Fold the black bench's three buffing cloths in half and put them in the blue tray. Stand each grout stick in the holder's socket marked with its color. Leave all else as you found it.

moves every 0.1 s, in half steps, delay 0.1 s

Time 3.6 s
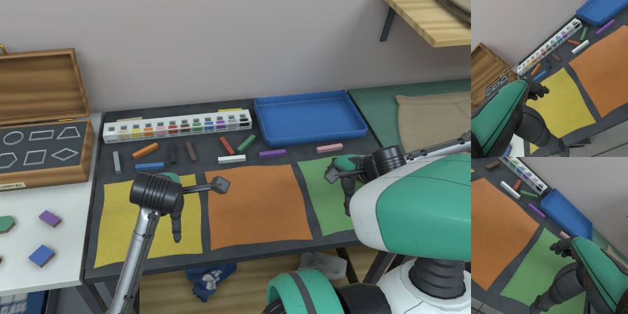C546 R560676387501600499480501598096t515488623i521606624m504606625r487607622l472604602e648633387 L467663362501600499519499402096t515512623i521394624m504394625r487393622l472396602e452668276

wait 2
L502500502
L505500505500502500500
L507502509502502498500e499504508
L510504513502504498500e498508512
L512504515502504498500e498504512
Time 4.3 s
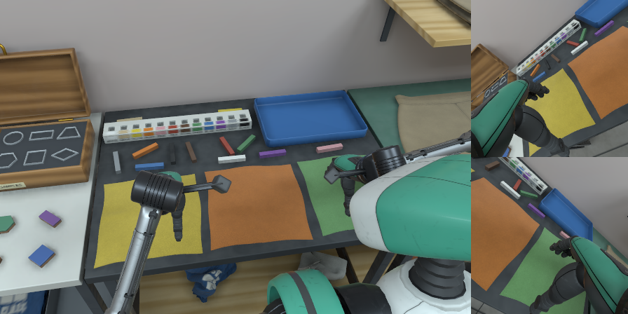C546 R560676387501600500480501598096t515488623i521606624m504606625r487607622l472604602e648633387 L468663364502600500518500402096t515512623i521394624m504394625r487393622l472396602e452668278

L514506518501506496500e498502514
L517504522501506496500e496502519
L519506524501506496500e495504523
L523506525503508496500e497502523
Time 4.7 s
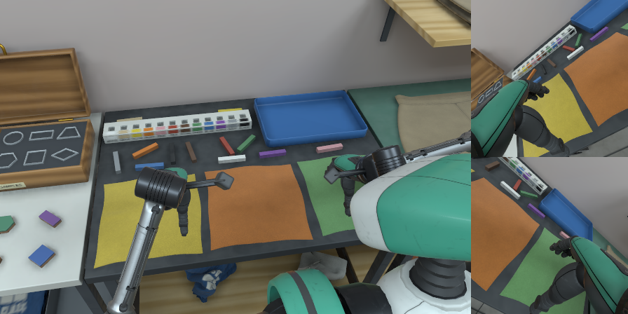C546 R560676387501600500480501598096t515488623i521606624m504606625r487607622l472604602e648632387 L471664368504600500515500401096t515512623i521394624m504394625r487393622l472396602e451668281

R500498500 L526506527504510497500e497502523
L528504529504508497500e495500527
L528506529502508498500e496500529
L528506531502508498500e496496529
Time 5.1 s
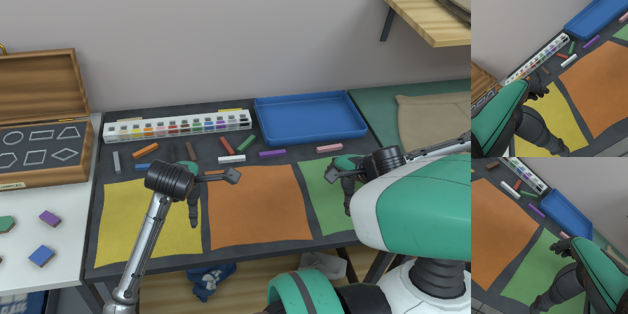C546 R560676387501600499480501598096t515488623i521606624m504606625r487607622l472604602e647633387 L477666374506600502508501400096t515512623i521394624m504394625r487393622l472396602e450668288

L530504530502508498500e495494527
L530508528502508500500e498494529
L528506527502508500500e497490523
L527508525500508500500e497490523
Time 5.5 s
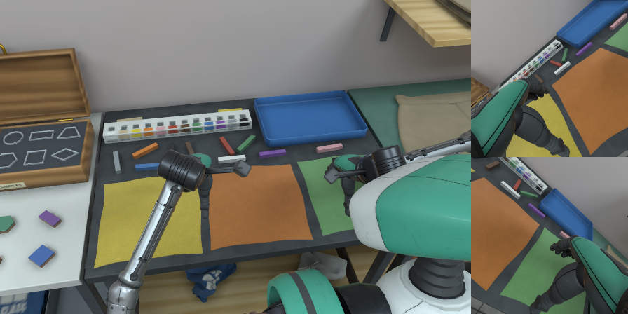C546 R560675387501600500480501598096t515488623i521606624m504606625r487607622l472604602e647633387 L484667381507600502501502400096t515512623i521394624m504394625r487393622l472396602e449666293

L525510525500506502500e497490523
L521508523500504502500e499484520
L519510522500504502500e498486516
L515508520500504502500e498484512
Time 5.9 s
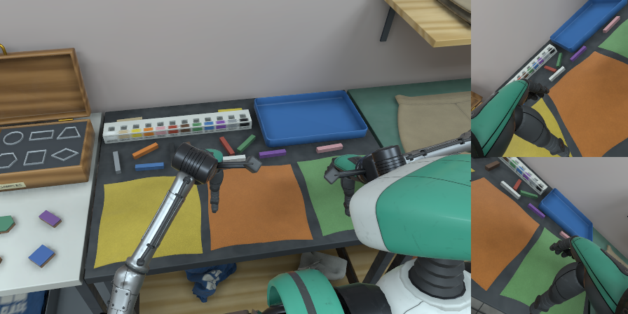C546 R560676387501600499480501598096t515488623i521606624m504606625r487607622l472604602e647633387 L488669386506600501497501400096t515512623i521394624m504394625r487393622l472396602e448663297

L512512517500502502500e499482510
L508510515501500504500e499482506
L504510514e498482500
L502510512500500502500e497480496
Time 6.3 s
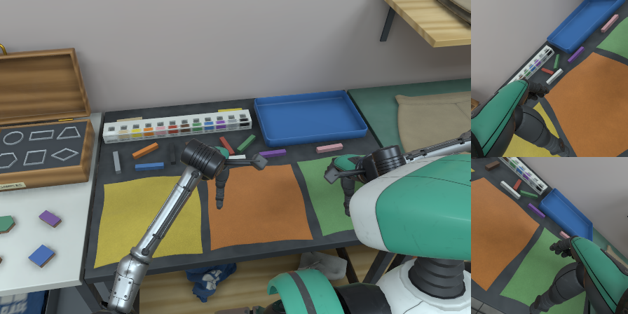C546 R560676387501600499480501598096t515488623i521606624m504606625r487607622l472604602e647633387 L491672390503600501495501400096t515512623i521394624m504394625r487393622l472396602e448660299

L499512510500498502500e500482498
L497510508500498502500e500486498
L495510507500498502500e500488498
L493510507500498502500e499488496
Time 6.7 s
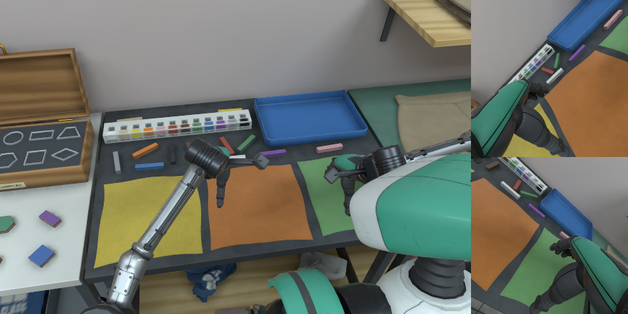C546 R560675387501600500480501598096t515488623i521606624m504606625r487607622l472604602e647632387 L490674392501600501496501400096t515512623i521394624m504394625r487393622l472396602e448656299

L493508505500498502500e499488496
L494508503500498500500e499492496
L494508503500496500500e500494498
L494504503e500494498
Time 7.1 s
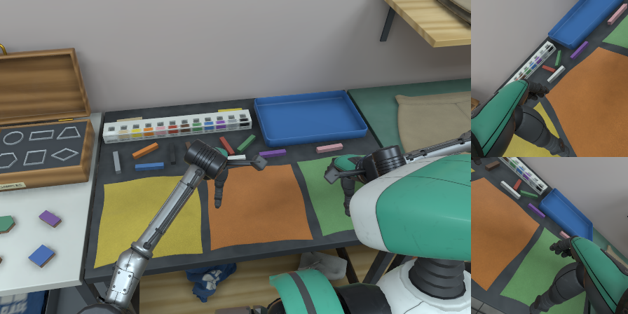C546 R560676387501600499480501598096t515488623i521606624m504606625r487607622l472604602e647633387 L489676393500600500498500400096t515512623i521394624m504394625r487393622l472396602e448654298

L496502501e502496498
L498502500e500498500
L498502500e500496498
hold
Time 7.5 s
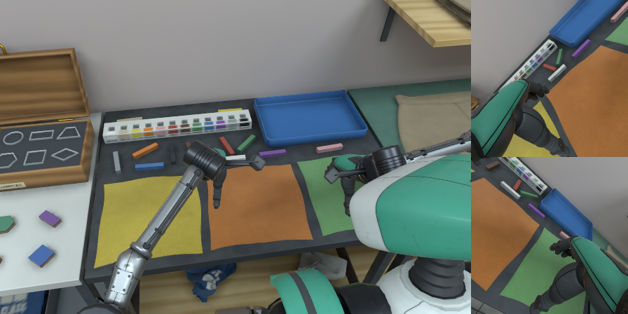C546 R560675387501600500480501598096t515488623i521606624m504606625r487607622l472604602e647633387 L488677394500600500499500400096t515512623i521394624m504394625r487393622l472396602e448653298

hold
hold
R494504503t500503501i500497501m500497500r500497500l500498501 L500502500t500497501i500503501m500503500r500503500l500502501
R487508508t500508501i500492501m500491500r500491500l500494503 L500506500t500492501i500508501m500509500r500509500l500506503
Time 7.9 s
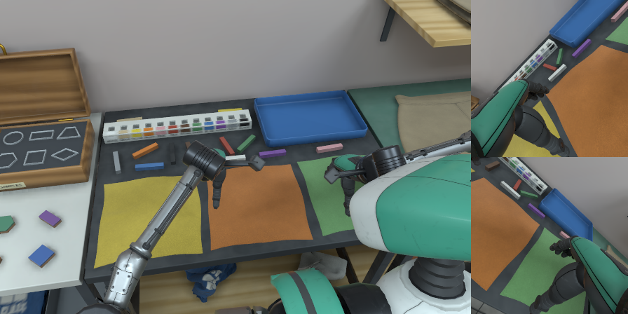C546 R559676387501600500480501598096t515488623i521606624m504606625r487607622l472604602e647633387 L488677394500600500499500400096t515512623i521394624m504394625r487393622l472396602e448653298

R483510510t500512501i500489501m500488500r500488500l500492504 L500510500t500488501i500511501m500512500r500512500l500508504
R479512511500498500500t500511500i500488500m500488500r500488500 L500512500t500488500i500512500m500512500r500512500
R477514511t500511500i500489500m500488500r500488500l501495502 L502512498t500489500i500511500m500512500r500512500l500505502
R476514513t500512500i500489500m500488500r500488500l501493503 L500512498t500488500i500511500m500512500r500512500l501507503
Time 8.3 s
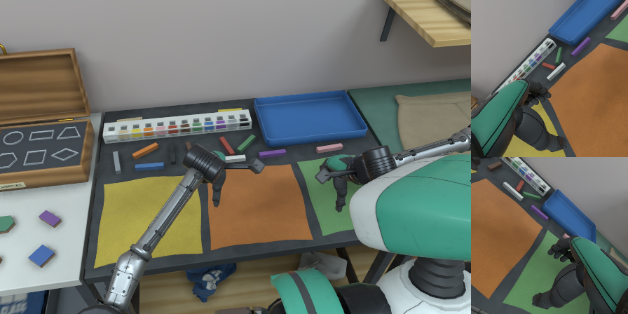C546 R555678389501600499479501598075t515501624i521591626m504592625r488592622l472596606e644634388 L488680394500600500499500400075t515498624i521409626m504408625r488408622l472404606e448653297

R474514514502498502500t500512500i500489500m500488500r500489500l500488503 L500514500t500488500i500511500m500512500r500512500l501512503
R474516516t500510500i500496500m500499500r500496500l500490502 L500514500t500490500i500503500m500501500r500505500
R472518516t499500500i500499500m500499500r500499500l500498500 L500514500t499500500i500501500m500501500l500502500
R472518516500498500500t500499500i500499500m500499500r500498500l500497500 L500514500t500501500i500501500m500501500r500502500l500503499
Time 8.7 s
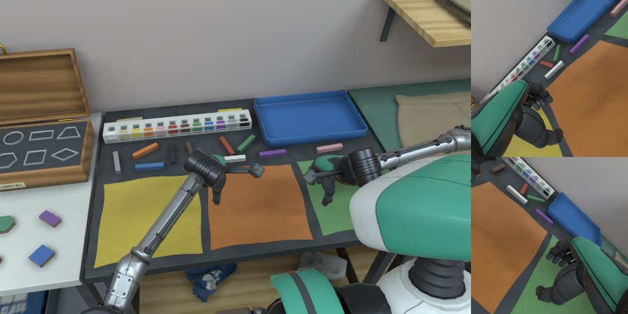C546 R549682393501600500479500598052t515515624i521581626m504582625r488581622l472584610e640635389 L488683394500600500499500400052t515485624i521419626m504418625r488419622l473416610e448654296

R472516516t501512498i500491499m500494499 L500514500t501488498i500509499m500506499r500502500
R474516516500498502500t500501500i500498500m500498500l500499500 L500514500t500499500i500502500m500502500l500501500
R474516514t500506500i500496500m500497500l500499500 L500514498t500494500i500504500m500503500l499501500
R476514513t500495500i500503500m500500501e478500501 L502514498t500505500i500498500m500500501
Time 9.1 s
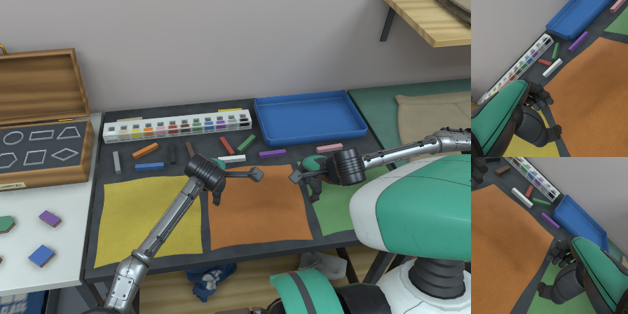C546 R543686396500600500477500597044t515518624i521577625m504579625r488579622l472583610e635638390 L488686394500600500499500400044t515481624i521423625m504421625r488421622l473417609e448654295

R476514513t500497500 L502512500t500503500l500502500
R479512513502498500500i500502500 L500510500
R483512508 L500510500
R485508508 L500508500
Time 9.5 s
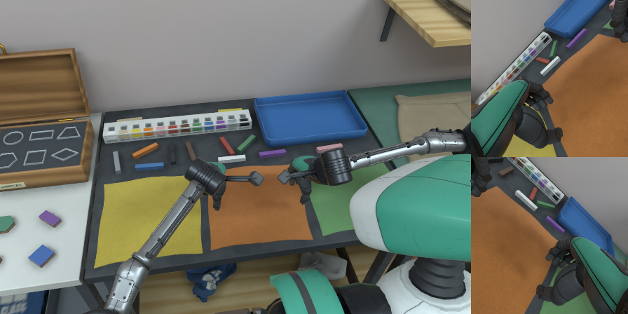C546 R538689399501600500476500597048t515515624i521578625m504579626r488579622l472582610e630638391 L488689394500600500499500400048t515484624i521422625m504422626r488421622l472419609e448654295

R490504503500500502500
R498500500
hold
hold
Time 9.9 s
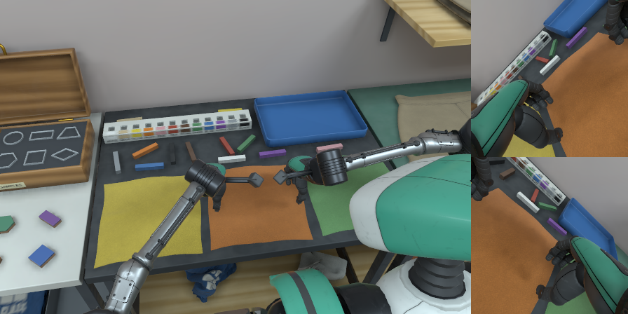C546 R537690400500600500476500597048t515515624i521578625m504579626r488579622l472582610e628639391 L488690394500600500499500400048t515484624i521422625m504422626r488421622l472419609e448654295

R500504500 L500504500
R500510500 L500510500
R500516500 L500514500
R500516500 L500516500
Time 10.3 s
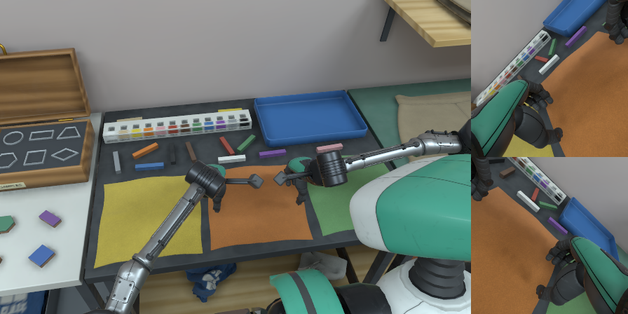C546 R537691400500600500476500597048t515515624i521578625m504579626r488579622l472582610e628640391 L488692394500600500499500400048t515484624i521422625m504422626r488421622l472419609e448654294

R500516500 L500516498
R500514498 L500514498
R500510498 L500510500
R500506500 L500508500
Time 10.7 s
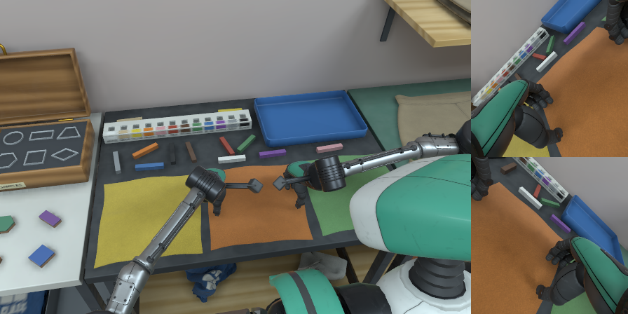C546 R536695400500600500476500597048t515515624i521578625m504579626r488579622l472582610e628641391 L488695394500600500499500400048t515484624i521422625m504422626r488421622l472419609e448654294

R502506500 L500506500
R502506500 L500504500
R500504500 L502504500
R500502500
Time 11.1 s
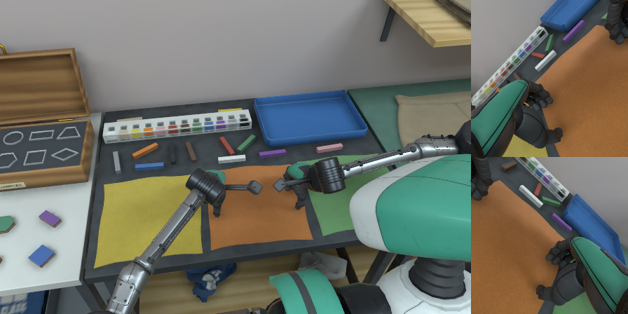C546 R537696400500600500476500597048t515515624i521578625m504579626r488579622l472582610e628642391 L488696394500600500499500400048t515484624i521422625m504422626r488421622l472419609e448655294

hold
L500500498
hold
L500500500
R500500500
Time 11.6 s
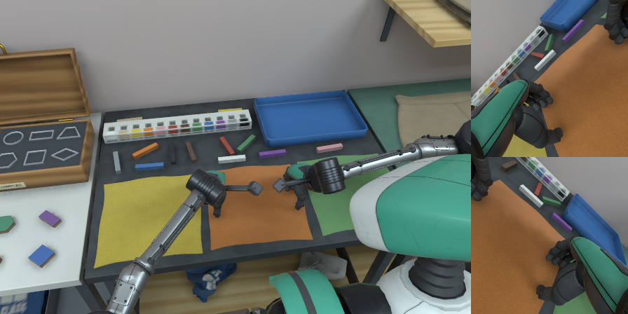C546 R537697400500600500476500597048t515515624i521578625m504579626r488579622l472582610e628642391 L488697394500600500499500400048t515485624i521422625m504422626r488421622l472419609e448655294

R500502500 L500502500
R500504498
R500504498m500500499 L500504498
R500506498 L500504500
L500502500
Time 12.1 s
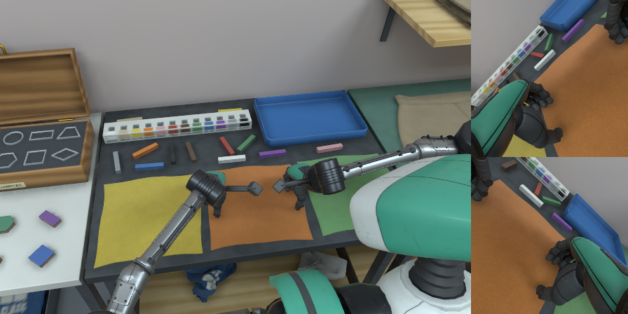C546 R537697400500600501476499597048t515515624i521578625m504579625r488579622l472582610e628643391 L488697394500600501499501400048t515484624i521422625m504422626r488421622l472419609e448655294

L500502500498498500500m500500499
hold
L500500500500500500500
Rt501499501
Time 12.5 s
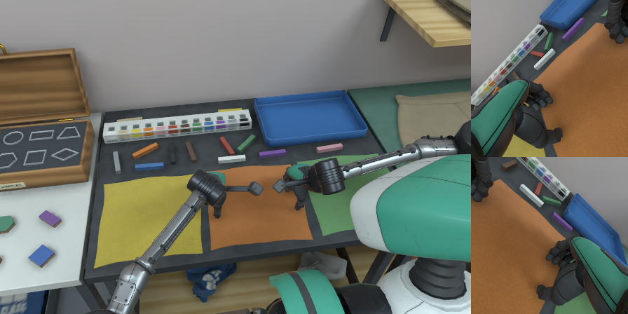C546 R536697400500600500476500597048t515516624i521578625m504579625r488579622l472582610e628643391 L488698394500600500500500400048t515485624i521422625m504421625r488421622l472419609e448655294

Rm500499501
R502504500 L500502500
Rt501501500i500498500m500498500r500498500l500499500 L500504500t500498500i500502500m500502500r500502500l500502500
Rt500505500i500497500r500494500l500493500 Lt501492500i500504500m500501500r500506500l500505500
Rt501513498i500494499m500497499r500494500 Lt501484498i500508499m500503500
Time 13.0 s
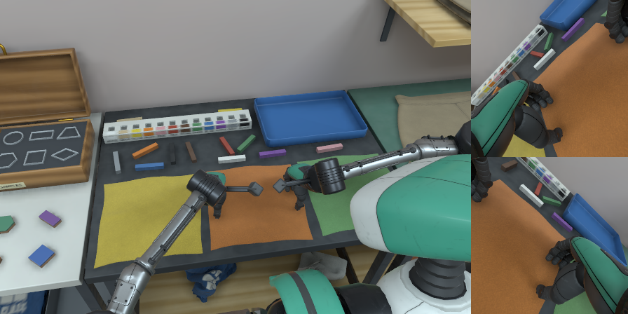C546 R537697400500600500476500597046t515516625i521577625m504578625r488578622l472581610e628643391 L488698394500600500500500400047t515484624i521423625m504422625r488422622l472421609e448655294

Rt501518497i500491499m500495499r500495500 Lt502478496i500510499m500505500r500504500l500504500
Rt501514497i500494499r500497500l500497500 Lt501483497r500503500l500504500
Rt500507499m500497500r500496500l500496500 Lt500495499m500505500r500505500l500505500
Rt500500501m500498500r500496500l500495500 Lt499517503i500491501m500498501r500496500l500495500
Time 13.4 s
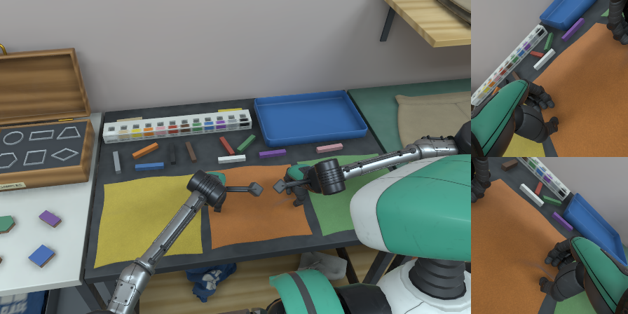C546 R537697400500600500476500597025t516530622i521569624m504573624r488571622l472573610e628643391 L488698394500600500500500400020t516465621i521433624m504426625r488429622l472427609e448655294

Rt500497501i500501501m500499501r500496500
Rt500496501r500498500l500499500 Lt499511502i500494501m500499501r500496500l500496500
Rt499493501i500503501m500500501r500502500l500503500 Lt500507501
Rt499491501i500505500m500502500r500506500l500506500
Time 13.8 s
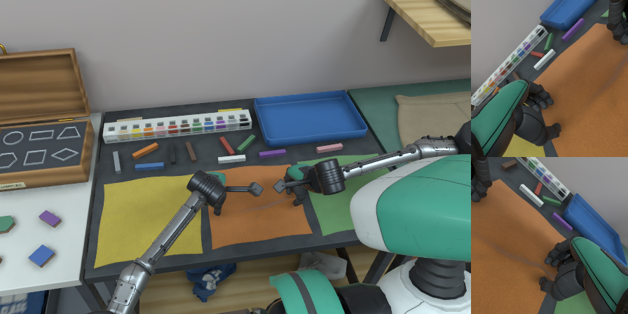C546 R537697400500600501476499597027t516528623i521569625m504572625r488568622l472571610e628643391 L488698394500600501500501400036t515477624i521425625m504426625r488425622l472422609e448655294

Rt499491501i500505500r500507500l500506500 Lt499507501l500501500
Rt499491501i500504500
Rt499491502m500502501 Lt499507501
Rt500495502i500499501m500499501r500498500l500499500 Lt500499500i500502500m500501500r500506500l500505500
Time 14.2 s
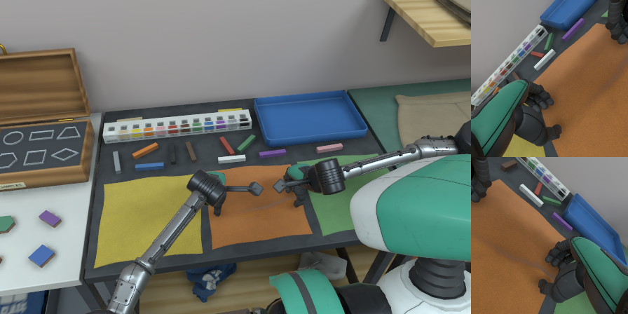C546 R537697400500600500476499597034t515525623i521574625m504574625r488575622l472576610e628643391 L488698394500600500500500400038t515479624i521426625m504426625r488425622l472423609e448655294

Rt500501500i500499500m500500501r500495500l500496500 Lt501493499i500504499m500502499r500507500l500506500
Rt500506499i500496500m500498500r500494500l500495500 Lt501488498i500507499m500504499
Rt500507498i500495499m500497499r500495500l500495500 Lt501487498l500503500
Rt500504499i500497499m500497499 Lt501490498r500502500
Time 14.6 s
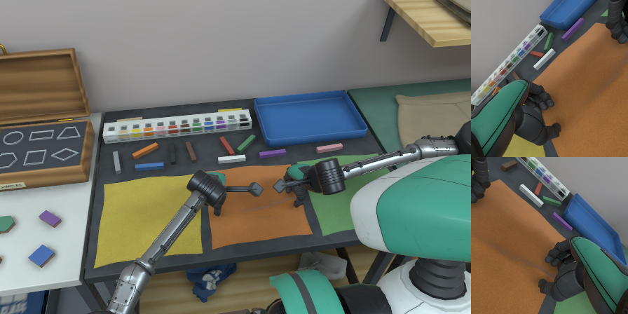C546 R537697400500600501476499597031t515527624i521572625m504574626r488570622l472572610e628643391 L488698394500600500500500400029t515474624i521431625m504428625r488431622l472429609e448655294

Lt500497500m500502500r500503500l500503500
Lt500501500m500502500l500503500
Rt500504499i500498500m500497499 Lt500504501r500501500l500501500
Rt501509498i500496500m500495499 Lt499507502i500499501m500501501r500497500l500497500
Rt502518495i500491499m500493499 Lt499507502m500501501
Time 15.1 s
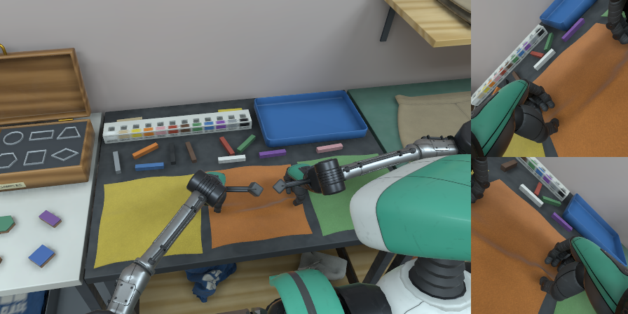C546 R537697400500600501476499597026t515530623i521569624m504573625r488568622l472570610e628643391 L488698394500600500500500400022t516468623i521433624m504430624r488434622l472432609e448655294

Rt502519494i500489498m500493499r500499500l501499500 Lt500501500m500500501r500502500l500502500
Rt501511497r500497500l501497500 Lt500494499i500503500m500502500r500504500l500505500
Rt499500501i500496499m500497500r500495500l500495500 Li500503499r500504500
Rt499494503i500499500m500498501l500495500 Lt501490498i500506499m500503499
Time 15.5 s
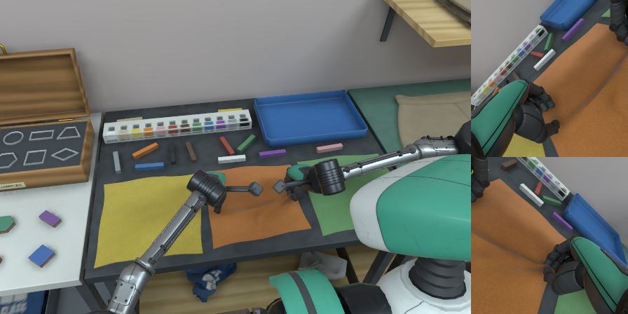C546 R537697400500600501476499597001t517548618i521562624m504565623r488566622l473569610e628643391 L488698394500600501500501400023t515470623i521433625m504431625r488434622l472432609e448655294

Rt499494503r500497500 L500504498t501489497i500507498m500505499r500502500l501501500
Rt499495503i500500501r500498500l500498499 Lt502484494i500509497m500507498l501501500
Rt500499500m500498500r500498500l500498500 Lt501484493i500509497m500508498r500502500l500502500
Rt500505498i500496499m500496499r500498500l500498500 Lt501486494i499508498m500507498r500502500l500502500
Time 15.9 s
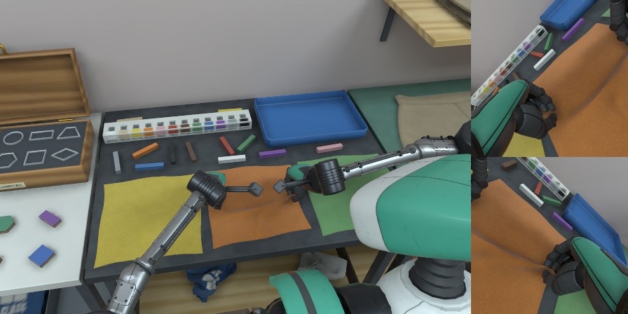C546 R537697400500600501476499597006t516542622i521561624m504564624r488562622l473564609e628643391 L488698394500600501500501400003t517456620i521441623m504434624r488437622l473435609e448655294

Rt500504499m500497500r500498500l500498500 Lt501492497m500505499r500502500l500502500
Rt500501500i500498500 Lt499518506i500495502m500498502r500499500l500499500
Rt500498501i500500501r500499500 Lm500497502
Rt500504498i499497499m500497499r500499500l500499500 Lt499512505m500496502r500501500l500502500
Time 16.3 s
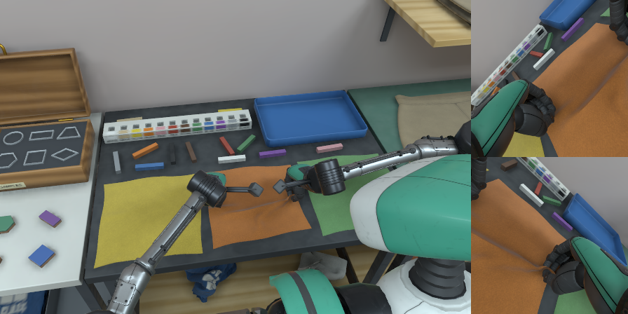C546 R537697400500600501476499597002t516544621i521559624m504562624r488560622l472561609e628643391 L488698394500600500500500400000t516453619i520442624m504440623r488439622l472437609e448655294

Rt501508497i499495498m500496499r500499500 Lt500497500i500498501m500499501r500504500l500504500
Rt501507498r500499500l500499500 Lt501488497i500504499m500501500
Ri500496499 Lt501482494i500508498m500504499
Rt501509496i500494498m500497499r500499500 Lt502483493i500509497m500505498
